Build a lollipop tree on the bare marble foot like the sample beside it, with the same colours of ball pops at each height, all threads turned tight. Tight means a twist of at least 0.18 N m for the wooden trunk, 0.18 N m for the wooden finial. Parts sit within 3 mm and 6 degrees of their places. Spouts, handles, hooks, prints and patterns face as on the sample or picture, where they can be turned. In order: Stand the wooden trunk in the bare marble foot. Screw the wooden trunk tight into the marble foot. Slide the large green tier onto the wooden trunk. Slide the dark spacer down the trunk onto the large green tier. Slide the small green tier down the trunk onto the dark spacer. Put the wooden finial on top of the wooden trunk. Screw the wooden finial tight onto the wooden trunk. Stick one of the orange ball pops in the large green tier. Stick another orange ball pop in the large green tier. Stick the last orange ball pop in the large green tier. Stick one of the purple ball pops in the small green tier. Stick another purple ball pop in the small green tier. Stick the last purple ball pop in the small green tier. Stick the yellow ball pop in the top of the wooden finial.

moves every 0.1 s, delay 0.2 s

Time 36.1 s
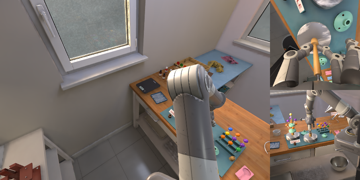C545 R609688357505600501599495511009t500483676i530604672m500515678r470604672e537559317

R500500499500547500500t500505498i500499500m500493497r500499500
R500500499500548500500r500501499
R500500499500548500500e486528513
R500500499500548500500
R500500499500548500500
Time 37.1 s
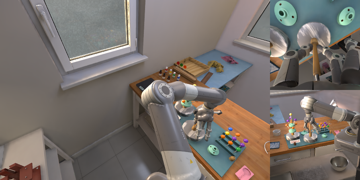C545 R609688357500600495482495402009t500482676i530602673m500514678r470601673e521586329

R500500499500501500500
R500500499
Rt500504499m500496499r500501500
Rt500501500m500498500
R500499499500495500500t500499500m500501500r500499500e499501500
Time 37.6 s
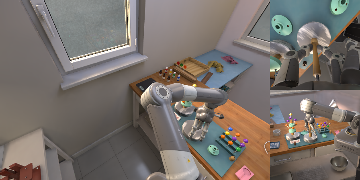C545 R609688357498600496458495409009t500482676i530602673m500514678r470601673e521589330

R500500499500477500500t500498500m500502500r500499500
R500500499500458500500t500497499m500504499
R500499499500449500500t500496500m500505500
R500499500500447500500
R499500500500447500500t500498500m500502500
